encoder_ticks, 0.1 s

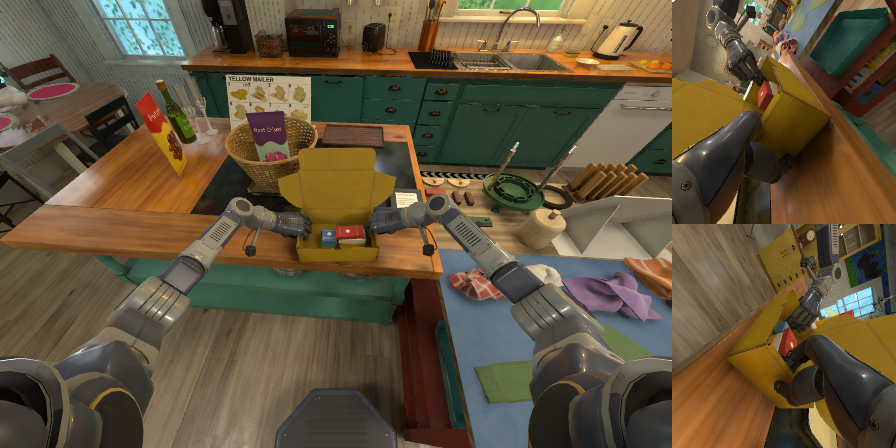R joints 39 54 -74 59 99 -57 -101, 601 -126 62, 40 17 -90, -7 99 16, 4, tips 14 36 124, 22 54 125, 6 55 125, -10 43 56, -22 42 51. L joints 28 52 -63 43 98 -61 -109, 615 120 19, 34 -19 -92, 6 98 -19, 3, tips 15 -39 122, 21 -58 123, 4 -57 126, -13 -58 122, -28 -83 109. Torso joints 680. Base. Head 0 49. Camera 112 0 677, 65 0 -76, 0 -100 0
2491,2660,1210,2718,3170,1403,898,4,14,36,124,22,54,125,6,55,125,-10,43,56,-22,42,51,2372,2635,1331,2532,3168,1357,807,3,15,-39,122,21,-58,123,4,-57,126,-13,-58,122,-28,-83,109,680,0,0,2048,2048,2609

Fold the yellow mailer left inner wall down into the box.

2491,2661,1210,2718,3170,1403,900,0,20,66,110,20,38,118,5,41,119,-10,44,56,-21,41,51,2398,2598,1337,2571,3155,1393,759,0,19,-61,112,21,-48,119,5,-44,119,-12,-54,120,-28,-82,109,679,0,0,2048,2047,2609
